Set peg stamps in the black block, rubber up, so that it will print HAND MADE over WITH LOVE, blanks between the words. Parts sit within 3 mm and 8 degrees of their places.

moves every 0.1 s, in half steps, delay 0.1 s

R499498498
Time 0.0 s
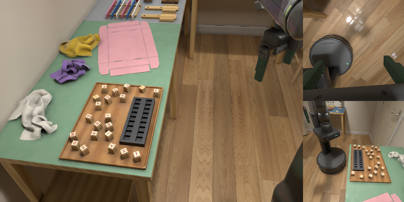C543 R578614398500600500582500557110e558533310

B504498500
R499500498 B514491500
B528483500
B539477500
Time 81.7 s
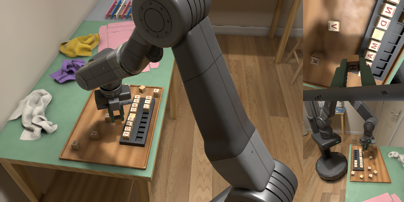C543 R469669414500600499599500512021e511547361

R583506559502540499500
R565506546500530500500
R541504529500518500500
R521500514502510499500
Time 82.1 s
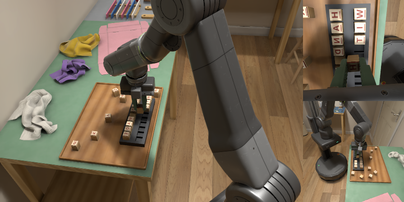C543 R484670425500600500599500486021e515547366

hold
R502498499
R502500499500500500500
hold
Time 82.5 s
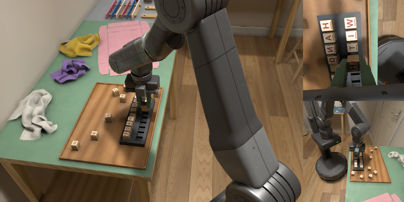C543 R487671427500600500598500482021e516547367

hold
hold
R499516498
R499532498
R501534497
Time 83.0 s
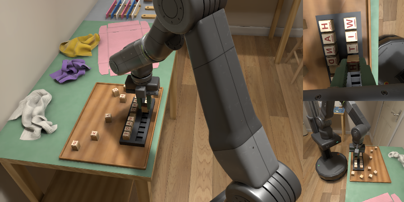C543 R487673427500600500598500482021e516548368

R501526497
R502518499
R500514500500500500511
R502508499
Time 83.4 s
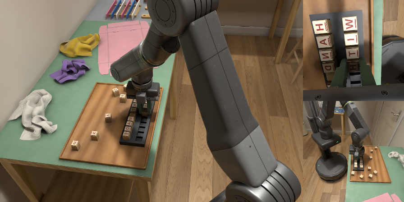C543 R487679427500600500598500482021e513550371

hold
hold
hold
hold
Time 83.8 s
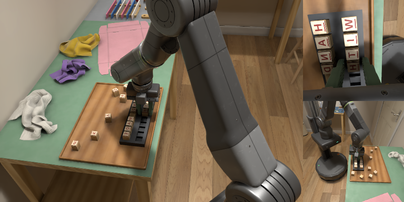C543 R487680427500600500598500482032e513551372

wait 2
R499476498
R499454503500498500500
R501458520500484500500
R498478541500466500500
